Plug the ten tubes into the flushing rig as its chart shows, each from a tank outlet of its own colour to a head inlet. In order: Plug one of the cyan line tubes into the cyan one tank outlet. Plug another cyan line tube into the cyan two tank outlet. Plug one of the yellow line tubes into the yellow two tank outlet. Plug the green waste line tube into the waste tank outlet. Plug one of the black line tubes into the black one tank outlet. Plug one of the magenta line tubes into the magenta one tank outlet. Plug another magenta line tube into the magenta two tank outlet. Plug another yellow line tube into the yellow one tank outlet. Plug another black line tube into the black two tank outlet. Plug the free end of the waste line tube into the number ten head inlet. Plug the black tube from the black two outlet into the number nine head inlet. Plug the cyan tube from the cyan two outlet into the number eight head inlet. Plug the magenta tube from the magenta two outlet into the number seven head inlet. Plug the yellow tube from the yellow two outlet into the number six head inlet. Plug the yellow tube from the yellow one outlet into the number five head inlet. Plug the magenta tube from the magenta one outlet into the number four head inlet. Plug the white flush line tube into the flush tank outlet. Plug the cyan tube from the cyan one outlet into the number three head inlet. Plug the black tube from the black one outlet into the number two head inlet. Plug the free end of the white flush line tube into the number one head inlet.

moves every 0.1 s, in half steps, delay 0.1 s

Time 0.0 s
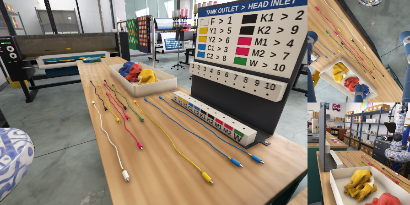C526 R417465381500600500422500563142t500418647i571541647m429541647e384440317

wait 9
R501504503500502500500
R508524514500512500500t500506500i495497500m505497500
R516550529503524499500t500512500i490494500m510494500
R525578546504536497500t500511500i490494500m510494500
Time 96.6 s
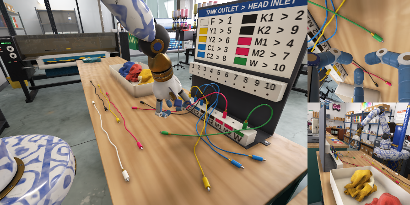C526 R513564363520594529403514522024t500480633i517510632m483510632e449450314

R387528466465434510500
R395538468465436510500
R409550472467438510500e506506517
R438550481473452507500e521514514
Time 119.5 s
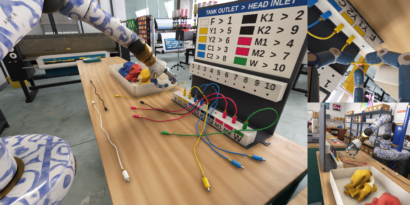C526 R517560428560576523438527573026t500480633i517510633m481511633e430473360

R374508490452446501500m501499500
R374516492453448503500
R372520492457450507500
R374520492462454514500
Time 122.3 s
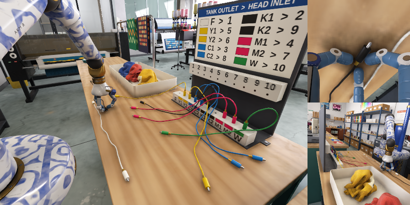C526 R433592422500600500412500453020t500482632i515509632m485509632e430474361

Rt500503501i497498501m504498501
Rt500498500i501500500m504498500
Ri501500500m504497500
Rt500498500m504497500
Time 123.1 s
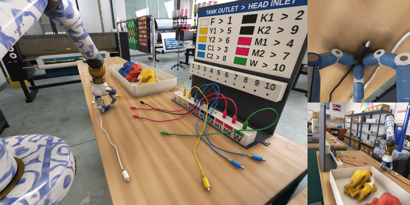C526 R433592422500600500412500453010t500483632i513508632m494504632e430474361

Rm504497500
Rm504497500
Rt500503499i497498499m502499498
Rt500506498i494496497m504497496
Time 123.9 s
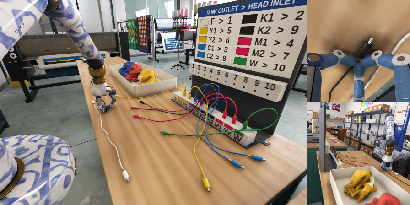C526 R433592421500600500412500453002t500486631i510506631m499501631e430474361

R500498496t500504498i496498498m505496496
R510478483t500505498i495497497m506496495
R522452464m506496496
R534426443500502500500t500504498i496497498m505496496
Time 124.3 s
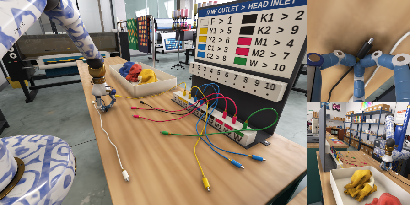C526 R434591420500600500412500453002t500486632i510506631m499502632e430472360

R544416428500506500500t500504498
R554424413498514500500t500505498i495496497m506495495e501430418
R561438402498522500500t500506497i494496496m507495494
R564450396498530500500i493496495
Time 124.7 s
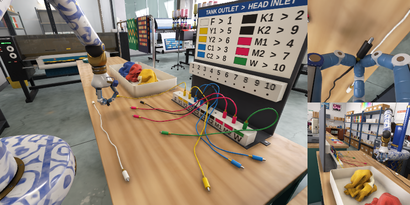C526 R443575406500600501409501458002t500486632i510506631m499502632e432458344

R566458395498532502500m508495493
R566460393498534502500
R566458391498534500500
R566458391498534500500
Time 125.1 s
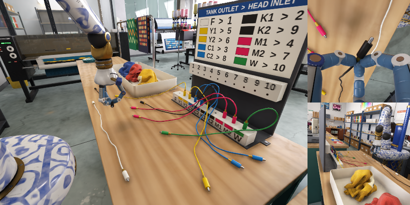C526 R457565383500600501402500479002t500487632i509506631m499502632e432448327

R566460393498534502500
R566460393498534502500
R566458393498534500500
R566458393498534500500
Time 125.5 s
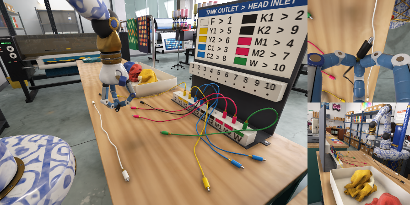C526 R471556360500600501400499504002t500487632i509506631m499502632e428442312

R568460393498532500500
R568460393498532500500
R566458393498534500500
R566458393498534500500
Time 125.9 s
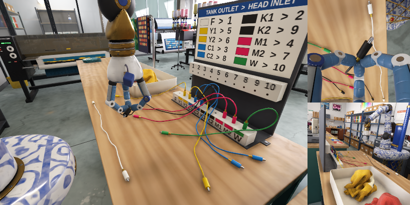C526 R485548337500600501404499528002t500487632i509506631m499502632e425441303

R568460393496534500500
R570460393496534500500
R571462405496530496500
R581478459487510487500
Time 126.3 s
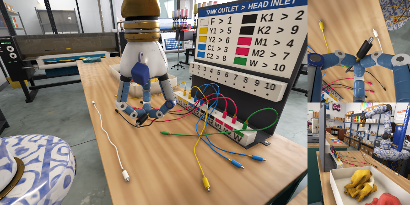C526 R499539315500600501414499551002t500487632i509506631m499502632e427441300

R586498522479490476500
R580518577477474469500
R565526602483466470500e527514549
R558530613495464469500
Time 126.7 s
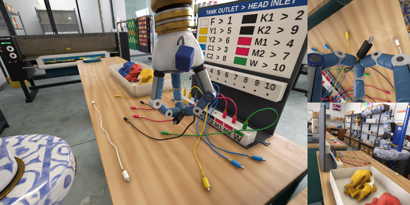C526 R516538315514598490414517547002t500487632i509506631m499502632e434443304

R556532617507464471500
R556532615519468474500
R558532615529474477500
R558532613540482480500
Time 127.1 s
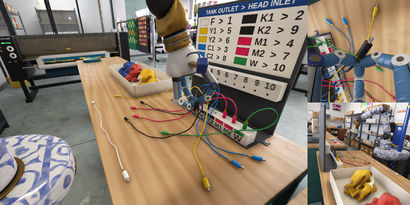C526 R529545339534594498409533526002t500487632i509506631m499502632e441446313

R558534613550490483500
R558532611558500486500
R558534611563508491500
R559532607569516495500
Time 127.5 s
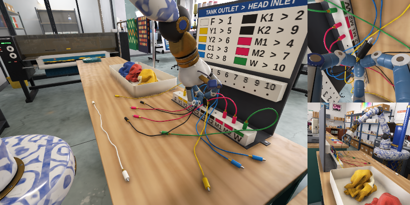C526 R542552364544585530411534531002t500487632i509506631m499502632e454453313

R561532603570522500500
R569540588558520500500
R575550573546518501500
R563548549530512501500
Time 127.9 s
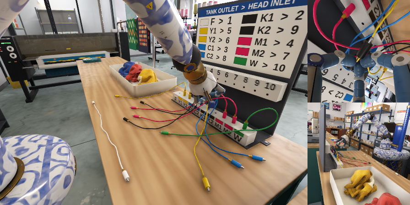C526 R555559385550565557418515555002t500487632i509506631m499502632e477471303

R545538529516508500500
R523520513508504499500
Ri495497497m507495495
Rt500504498i496497498m505496496
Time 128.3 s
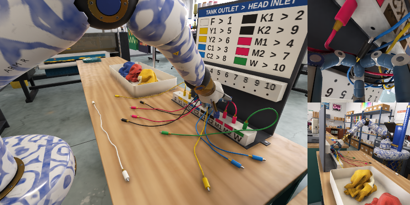C526 R565567393554557562422507562001t500487632i509506631m499502632e487486302

hold
R500502504
Rt500505497
hold
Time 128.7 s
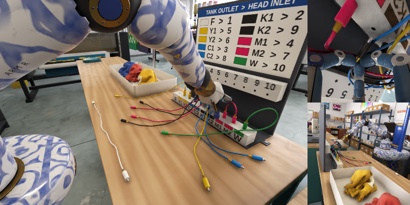C526 R565567393554557562422506562002t500487633i510505632m499501632e487487301

hold
hold
hold
hold
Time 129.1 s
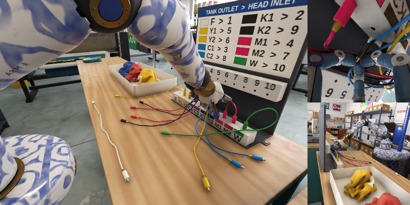C526 R565567393554557562422506562002t500487633i510505632m499501632e487487301

hold
hold
R502506498500498496500
R504510496501496494500e510518485
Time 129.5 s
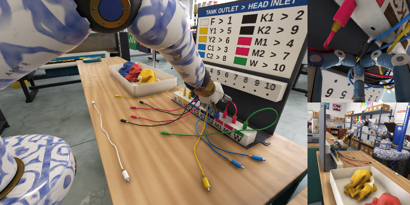C526 R565567393554557562422506562002t500487633i510505632m499501632e487487301

R504512498503496494500i495497497m506496495e509518489
R502512498e507514495
R500512498500500500500e504510496
R498510498
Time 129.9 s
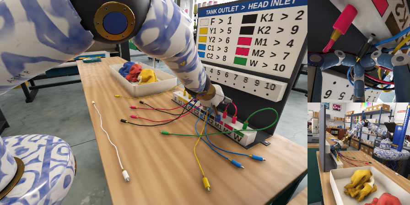C526 R566569392554554564421509560002t500487633i510505632m499501632e489490299

R498506498496500504500
R497502494491500507500
R493500487487500511500t500506497i494496496m507495494
R492500483487500513500t500507496i493496495m508495493
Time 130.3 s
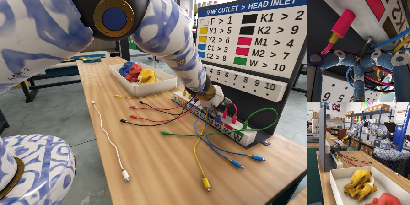C526 R565570392553557562420509560001t500487633i509506632m499501632e488488301

R492502483486500515500
R494502483484500514500
R494504485485500512500t500504498i497498498m505496497
R493506487489502511500
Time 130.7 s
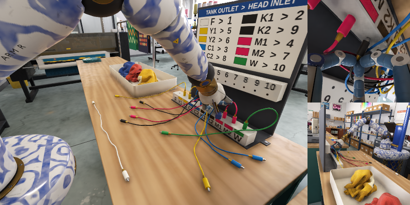C526 R564569388548568556420507559001t500487633i509505631m499501632e483481308

R497506492493502507500
Rt500505497i495498497m506496496
Ri495497497m506496495
Rt500506496i494497496m507495494
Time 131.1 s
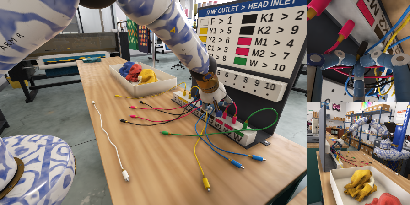C526 R563570387545573552420507559002t500487633i510505632m499501633e481479312

Ri493496496m508495494
Rt500507496i493496495m509494493
R498508500
R498512500
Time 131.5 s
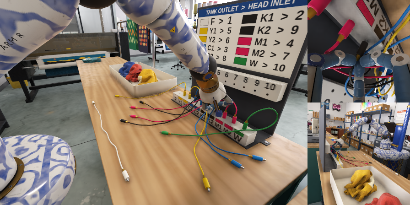C526 R563570387545573552420507559001t500487633i509505632m499501632e481479312

R498518500
R500520500
R500522500
R498526500
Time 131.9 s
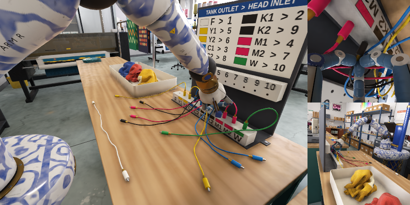C526 R563570387545572552420508559001t500487633i509505631m499501632e481479312

hold
hold
hold
R500510500t500506496i494497496m507495494
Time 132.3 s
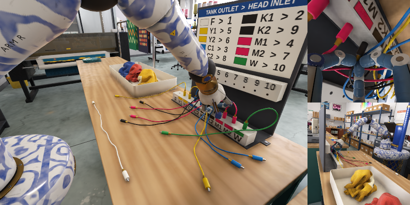C526 R563571387545572552420508559001t500487633i509505631m499501632e482480312

R500502500t500502498i499500499m499500498
R500494500t500496500i505503501m488506500
R498486498t500494500i508504501m484508500
R495476491t500494500m484508501
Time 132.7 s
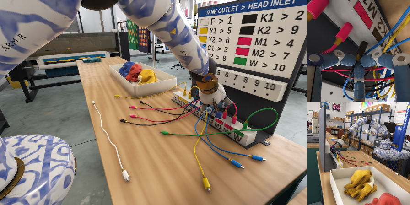C526 R563571386544573552420507559008t500485632i512507632m494505631e481479312

R488472485500500502500t500494500m488506501
R469462472499502510500m492504501
R453452467496504522500t500499500m498501500
R447460474491508541500t500501500m502499500e459458526
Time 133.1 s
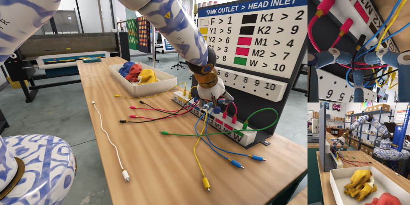C526 R558564382542575551420503560028t500478632i517509632m479512632e478473310

R445480488486512557500m504498500
R442488496483516565500t500501500
R438490493479522564500
R436492493473528559500
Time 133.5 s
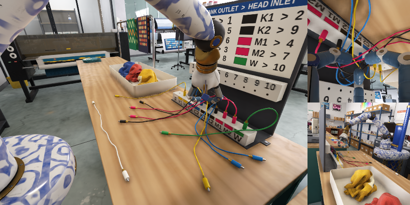C526 R545559379513591540430479569024t500480632i518509632m482510632e472468316

R434498493468534555500
R435516485465542542500
R438536477465550526500
R437546473466556516500
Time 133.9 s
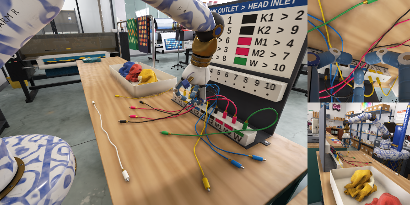C526 R531561375489597520461478589024t500480632i518509632m483510632e471472325

R437550471467560508500
R445554474474560495500
R452556477481556486500
R464546484490544485500
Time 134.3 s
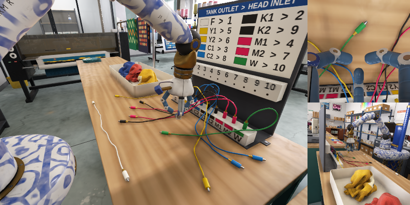C526 R519572369492600504504496600024t500480632i518509632m483510632e463468332

R477532489493530487500
R489516495497516494500
R496504498498506498500
hold
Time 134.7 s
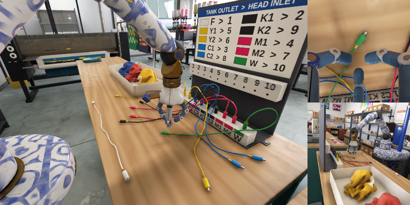C526 R515578367500600501523499597024t500480632i518509632m483510632e457465336

hold
R498524498500506500500
R496548496500514500500
R498556496500514500500
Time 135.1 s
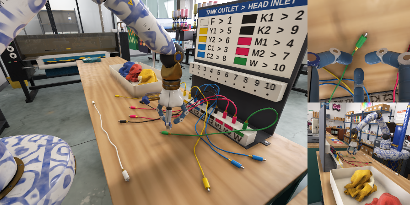C526 R514582367500600500526500596024t500480632i518509632m483510632e458466336

R498550498500508500500
R498538500
R500526500
hold
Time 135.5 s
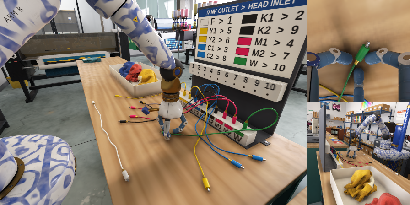C526 R514591366500600500532500595024t500480632i518509632m483510632e461471339

hold
R500502500t500500501i500501501
Rt500501501i498500501m501499501
R498502500t500504501i496498501m504498501
R496502502
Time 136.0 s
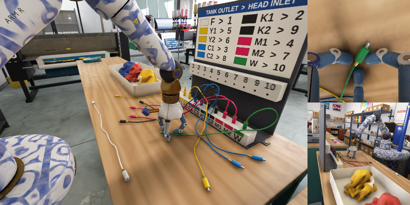C526 R514592366500600500532500595022t500481632i517509632m484509632e462472340

Rt500504500i496498500m504498500
Rt500499500i496497500m505497500
Ri501500500
Ri501500500m504497500
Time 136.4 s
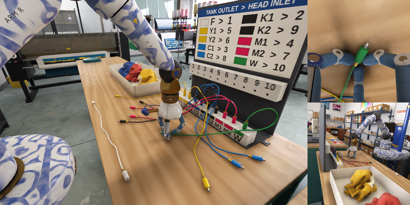C526 R514592367500600500531500595013t500483632i513507633m489506633e461472340

Rm504497500
Rm504498500
Rm504498500
Rm504498500
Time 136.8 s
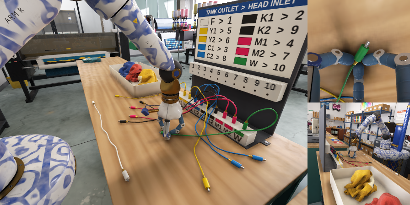C526 R514592367500600500532500595011t500483632i513508632m494503632e461472340

Rm504498500
Rm504498500
Rt500501500i499500500m500500499
Rt500504499i496498498m503498497
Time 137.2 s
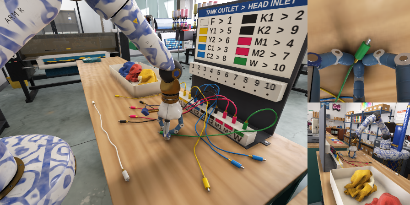C526 R514592367500600500532500595008t500483632i513508632m498502632e461472340

Rt500506498i493496496m505496495
Rt500506497i492495495m507495494
Rt500505498i494496497m506496495
Rt500504499i497498499m505497497
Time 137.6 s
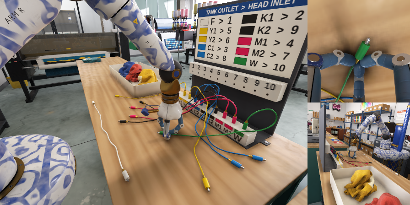C526 R514592366500600500531500595003t500485631i509506631m498502631e461472340

hold
Rt500504498i496498497m506496496
R500498500t500506497i494496496m508495494
R506476499e490490499
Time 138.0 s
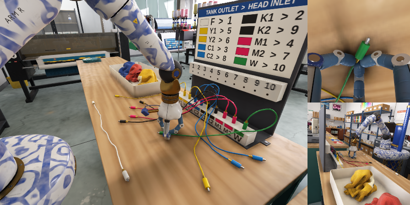C526 R514592366500600500531500595003t500486632i509506631m498502632e461472340

R513448495500504500500t500505498i495497497m507495495
R521420494498522504500t500504498i496498498m506496496
R527406493497542510500
R529410493497558512500t500505497i494497496m507495494
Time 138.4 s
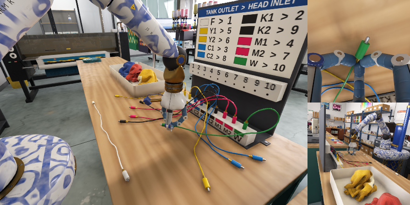C526 R517579366498600499541501591003t500486632i509505632m498502632e459468338

R531424491494568513500t500506496i494496495m508494493
R543442489495572511500i493496495
R558460486495572508500
R570474482498572504500
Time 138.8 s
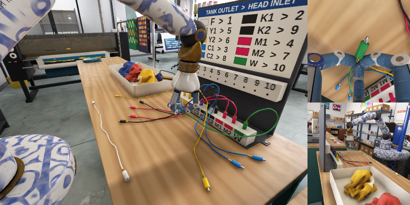C526 R525564364490600499579508560002t500486632i509505631m498502632e460468337

R577482480498572500500
R579484478500572498500
R577484478503572494500
R575484478507570489500
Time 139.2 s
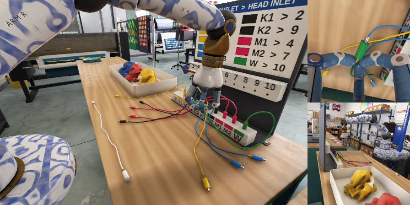C526 R541560360491600503599509512002t500486632i509505631m498502632e469477336

R571484480512568485500
R569484479514568483500
R568484481514568481500e503500494
R566486481519566478500e498492498
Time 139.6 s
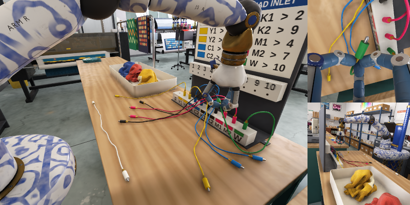C526 R556557355505599512592501462002t500486632i509505631m498502632e474481333

R564486483521564476500
R562490489525564477500
R559498498529562475500
R557510512531558475500
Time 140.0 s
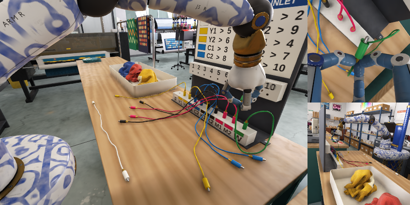C526 R571555353528594520564498423002t500486632i509505631m498502632e474480332

R556518522531550477500
R552522526520532484500
R544518523509514491500
R527512515
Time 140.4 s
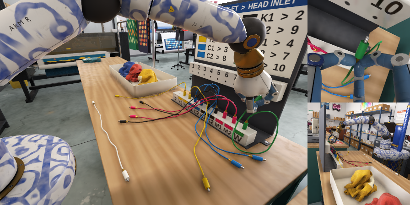C526 R583558357546585525538506408002t500486632i509505631m498502632e475482334

R510506505
Rt500505497i495497497m507495495
R500500500t500504498i496498498m506496496
hold
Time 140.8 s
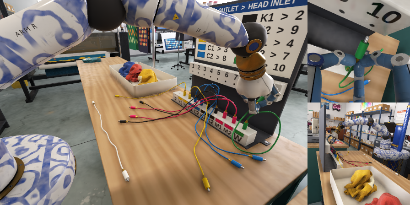C526 R585559359547585525537506408002t500486632i509505631m498502632e477486334

Rt500505497
R506496503i495498497
R513494507
R515496508
